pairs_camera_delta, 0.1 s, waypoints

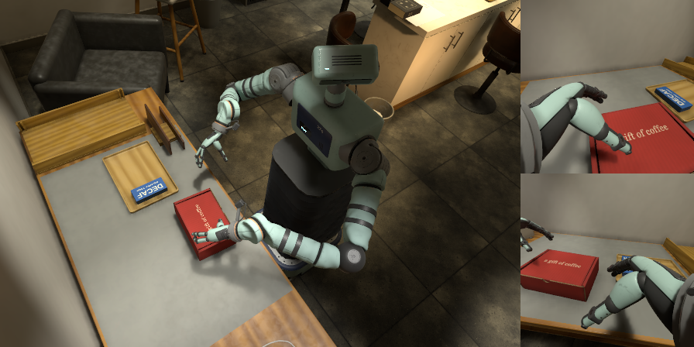R -177 -42 1335, 15 95 28, -94 23 -26, 81, tips 13 -10 103, 18 89 104, 4 90 105. L -174 180 1180, -46 -9 88, 81 -45 37, 81, tips 11 9 104, 18 -89 104, 3 -89 105. Base. Camera 1210, 9 -58 -81

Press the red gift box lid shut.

R: position x=+0 y=+1 z=+0 rotation rx=+0.1 ry=-0.1 rz=+0.2 grip=-1 thumb thumb_x=+0 thumb_y=+0 thumb_z=+0 index index_x=+0 index_y=+0 index_z=+0 middle middle_x=+0 middle_y=+1 middle_z=+0 | L: position x=+61 y=+16 z=-55 rotation rx=-3.3 ry=-4.6 rz=-7.0 grip=-1 thumb thumb_x=+1 thumb_y=+0 thumb_z=+0 index index_x=+0 index_y=+0 index_z=+1 middle middle_x=+0 middle_y=+0 middle_z=+0 | base forward=+0 left=+1 turn_left=+0.0
